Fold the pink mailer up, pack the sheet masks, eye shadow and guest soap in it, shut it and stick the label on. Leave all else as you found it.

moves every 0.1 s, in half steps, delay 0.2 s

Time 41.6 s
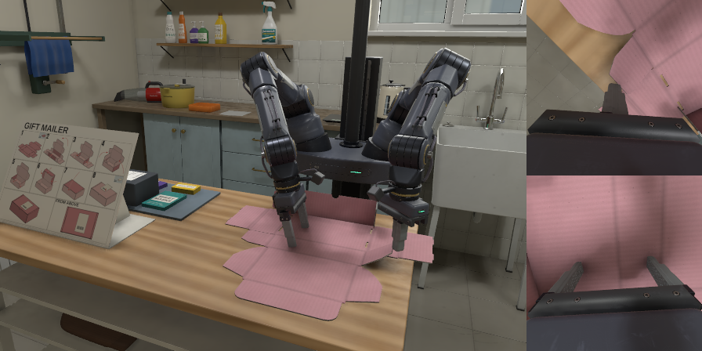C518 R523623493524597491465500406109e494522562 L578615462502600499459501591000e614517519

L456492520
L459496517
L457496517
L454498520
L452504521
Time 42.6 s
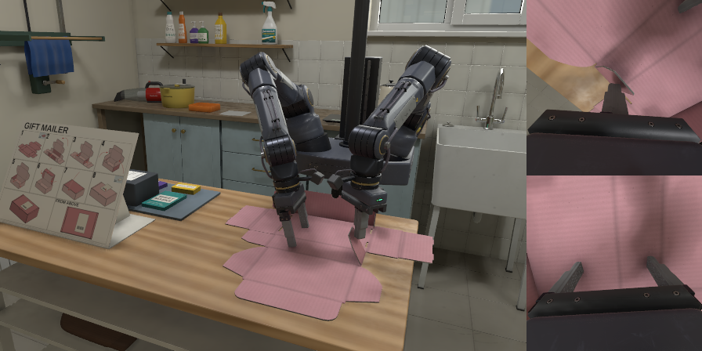C518 R523623493524597491465500406109e494522562 L556612470500600500460500591000e603516522

L482540510
L489536505
L495522504
L500504500
L510472497
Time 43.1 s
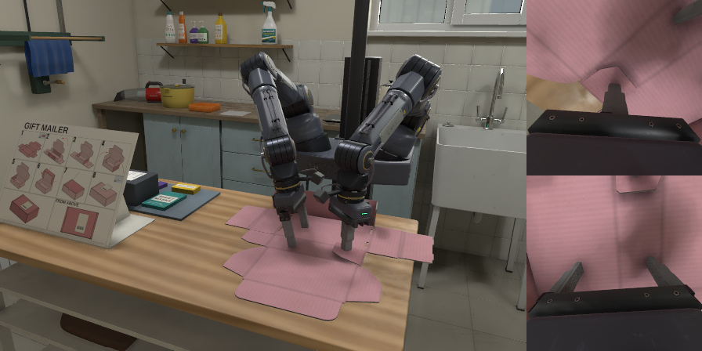C518 R523623493524597491465500406109e494522562 L551621473500600500460500591000e597522520

L523440493
L545430484
L562446477
L571472474
L569486479500500500540
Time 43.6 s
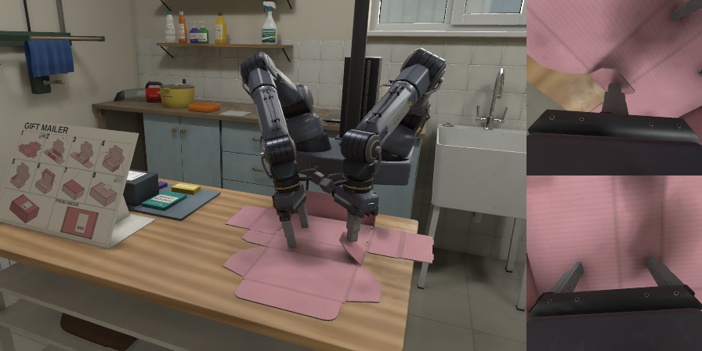C518 R523623493524597491465500406109e494522562 L555613471500600500460500591000e602516522

L562470504500500500540e551474509
L552450526500500500540e551454524
L531460526500500500540
L510484512500500500540
L501500502500500500540
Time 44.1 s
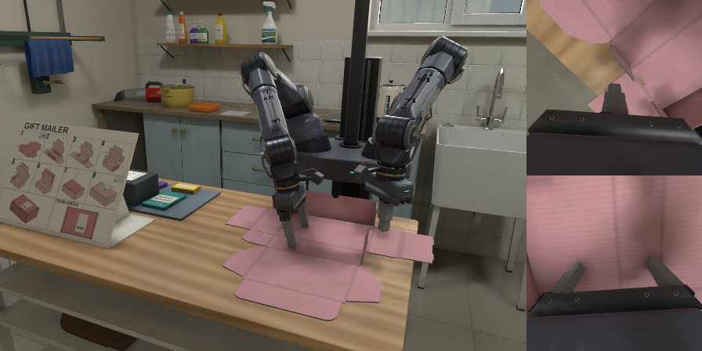C518 R523623493524597491465500406109e494522562 L572604469500600500460500591003e615509524

L500500500500500500540
L501500502500500500540
L499498502500500500540
L499498502500500500535
hold
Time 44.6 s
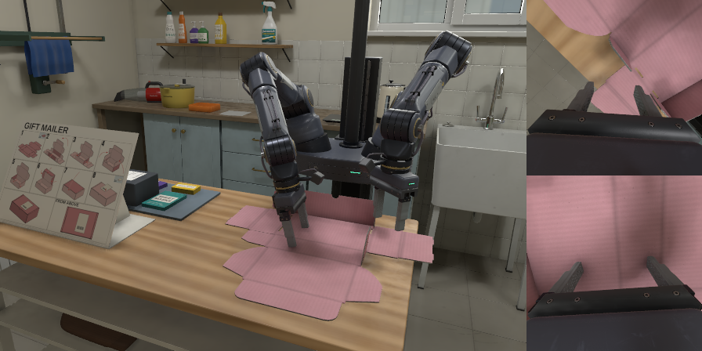C518 R523623493524597491465500406109e494522562 L573602470499600500460500591075e616507525

hold
L498500528488478510500
L496500556475454522500
L496496570469442528500
L496496568469442528500
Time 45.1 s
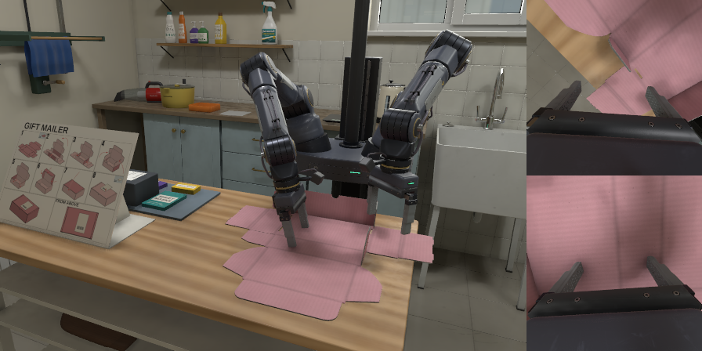C518 R523623493524597491465500406109e494522562 L573602472497600497454501589110e617504527

L494498562473448527500
L495500558476452524500
L497508557479458521500
L499518557482466518500
L502530556486470517500
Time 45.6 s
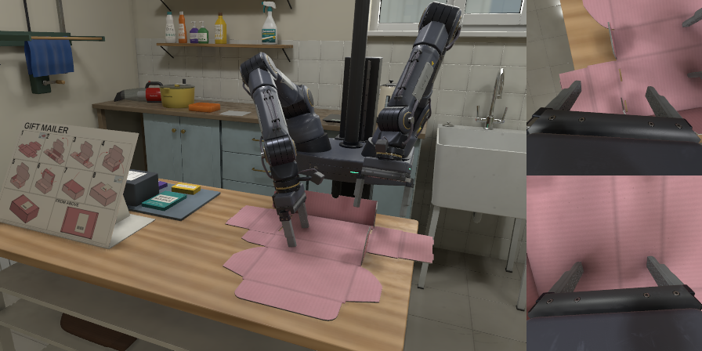C518 R523623493524597491465500406109e494522562 L572602489483592466417505555110e613486546

L506560540488480510500
L508592520
L501578498
L494540479
L488514468
